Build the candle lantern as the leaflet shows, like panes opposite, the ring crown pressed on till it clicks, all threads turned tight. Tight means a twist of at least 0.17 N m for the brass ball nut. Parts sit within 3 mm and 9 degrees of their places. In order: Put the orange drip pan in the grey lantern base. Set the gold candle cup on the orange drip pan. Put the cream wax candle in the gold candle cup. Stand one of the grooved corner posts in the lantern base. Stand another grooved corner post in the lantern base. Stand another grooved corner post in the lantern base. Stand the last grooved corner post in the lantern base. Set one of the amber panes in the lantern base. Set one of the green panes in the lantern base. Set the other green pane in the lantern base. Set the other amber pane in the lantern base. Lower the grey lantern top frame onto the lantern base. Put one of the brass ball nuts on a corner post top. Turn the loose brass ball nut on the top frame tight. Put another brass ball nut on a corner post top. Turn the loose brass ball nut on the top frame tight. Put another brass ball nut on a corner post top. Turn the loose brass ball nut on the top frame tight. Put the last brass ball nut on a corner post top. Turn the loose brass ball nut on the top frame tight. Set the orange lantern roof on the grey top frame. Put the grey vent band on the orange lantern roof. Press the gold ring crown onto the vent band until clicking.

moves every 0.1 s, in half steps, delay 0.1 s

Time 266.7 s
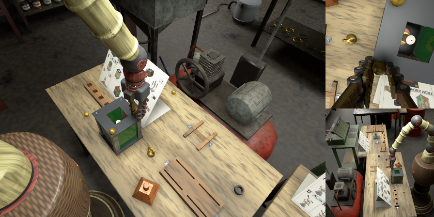C552 R483664370500600500415500553023e440508330

hold
hold
hold
R501498498500496500510
R501498498500486500508
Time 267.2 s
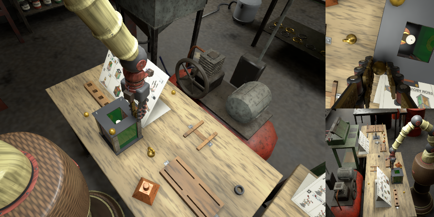C552 R483664370500600501415500553023e440508330

R501498498500450500500
R501498498501410498500
R499498497501388498500
R497496496502384501500
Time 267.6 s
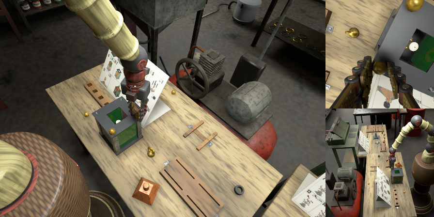C552 R483665370500600500401500513031e439508330

R497496496502384501500
R499496497500384500500
R499498497500384500500
R498498499500382500500
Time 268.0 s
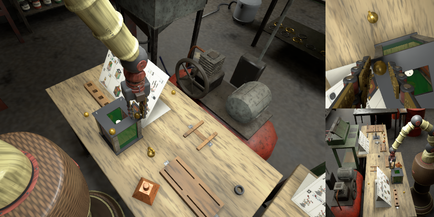C552 R483664370500600501422500437031e440508330

R499498497500382500500
R499496497500384500500
R499496497502384501500
R499496497502384501500
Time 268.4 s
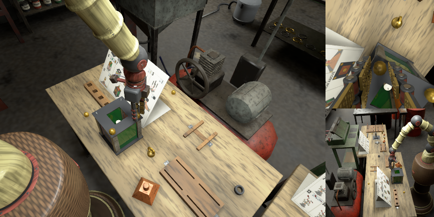C552 R483664370500600500493500400031e440508330

R499498497500384500500
R499498497500384500500
R498498499500384500500
R499496497500384500500
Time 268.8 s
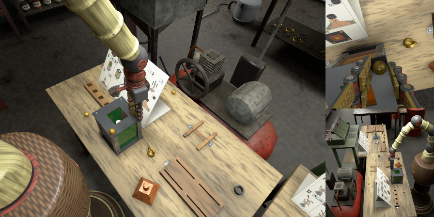C552 R483664370499600500568500426031e440509330

R499496497500382500500
R499498497500382500500
R500498500502384501500
R500498500502384501500
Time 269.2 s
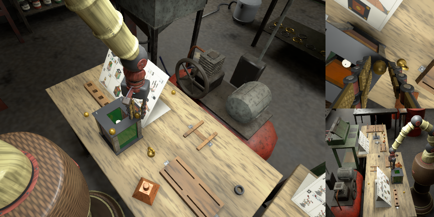C552 R483664370500600499600500499031e439509330

R499496497500384500500
R499496497500384500500
R499496497500384500500
R499498497502384501500
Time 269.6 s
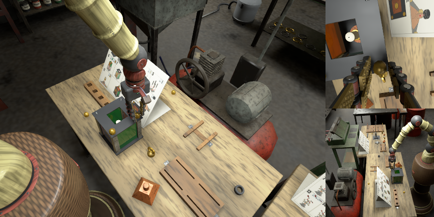C552 R483664370500600499569501572031e439509330

R499498497502382501500
R499498497502382501500
R498496499501384498500
R498496499501392498489
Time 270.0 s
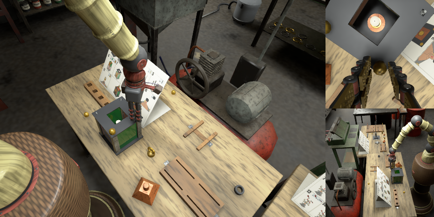C552 R483664370500600500494500600031e439508330

R498496499500426500500
R499498497500472500500
R501498498500536500500
R499498497500586500500
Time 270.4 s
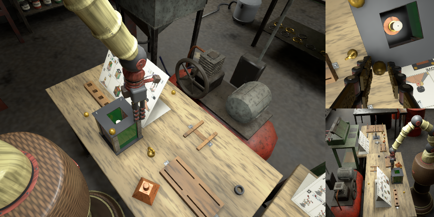C552 R483664370501600500456500590024e439508330

R499498497500614500500
R499498497500618500500
R499498497500618500495
R499498497500618500500
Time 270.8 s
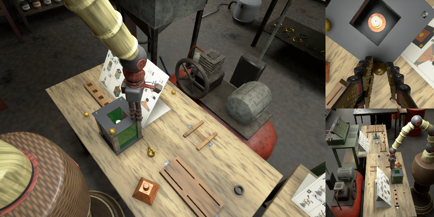C552 R483664370501600500531500595023e439509330

R499498497498618499500
R499498497498618499500
R499498497500618500500
R499498497500618500500
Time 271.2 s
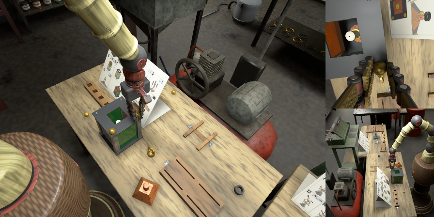C552 R483664370501600499591500542023e439509330

R499498497500618500500
R499498497500618500500
R499498497500618500500
R499498497500618500500
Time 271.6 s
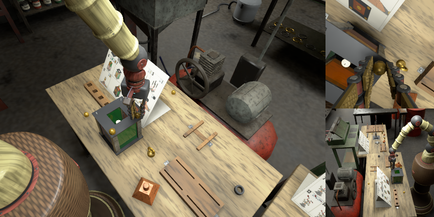C552 R483664370500600499592500462023e439509330

R498498499500618500500
R498498499500618500500
R498498499500616500500
R498498499500616500500
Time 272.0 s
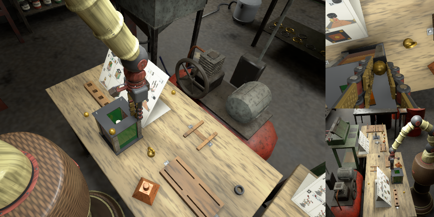C552 R483664370499600500535500406023e440509330

R498498499500618500500
R498498499500618500500
R498498499500618500500
R500498500500618500500
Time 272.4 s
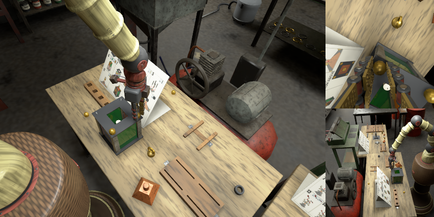C552 R483665370499600500455500411023e440509330

R500498500500618500500
R501498498500618500500
R501498498500618500500
R501498498498618499500
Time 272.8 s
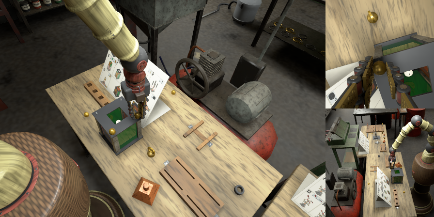C552 R483665370500600501404500472023e440509329

R501498498498618499500
R501498498500610500500
R499498497501572498500
hold
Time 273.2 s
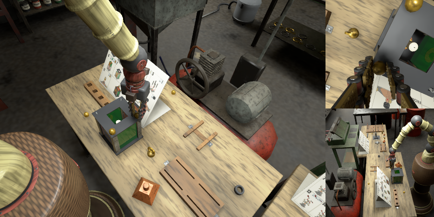C552 R483665370500600501412500548023e440508330

hold
R499498497500500500500
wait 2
R499496497500498500510
R499496497500488500508
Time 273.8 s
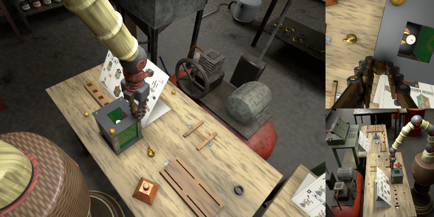C552 R483665370500600501415500552023e439508330

R499496497500450500500
R499498497500410500500
R501498498500388500500
R501498498500384500500
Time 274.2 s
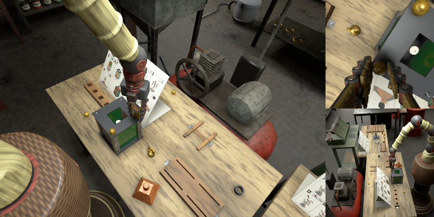C552 R483665370500600500400500503031e440509330

R499496497502384501500
R499496497502384501500
R499496497502384501500
R499498497500384500500
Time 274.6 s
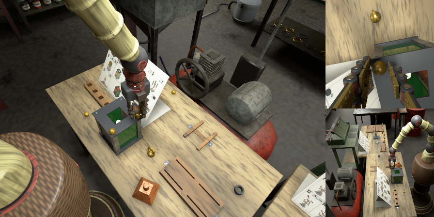C552 R483664370499600501429500429031e440509329

R499498497500384500500
R498498499500382500500
R498496499502382501500
R499496497502384501500
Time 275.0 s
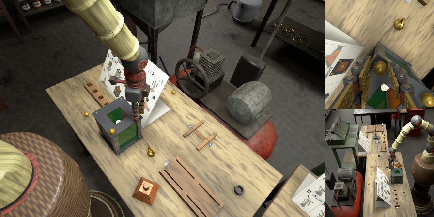C552 R483665370499600500503500400031e440509330

R499496497500384500500
R499498497500384500500
R499498497500384500500
R501498498502384501500
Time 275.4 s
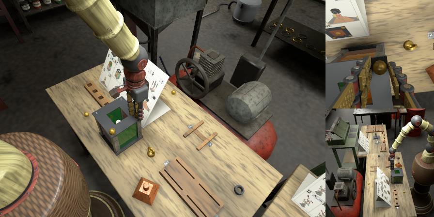C552 R483665370499600499575500434031e440509330

R501496498502384501500
R499496497500384500500
R499496497501384498500
R498498499500384500500
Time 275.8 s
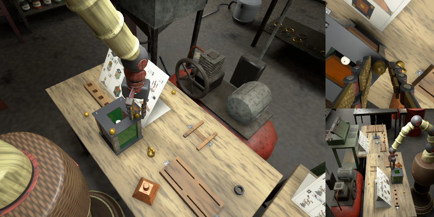C552 R483664370500600499600500509031e439509330

R498498499500382500500
R498498499502382501500
R499498497502384501500
R499496497500384500500
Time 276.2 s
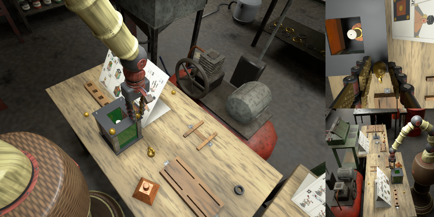C552 R483665370500600499562500579031e439509330

R499496497500384500500
R499496497502384501500
R499498497502384501500
R501498498502390501483
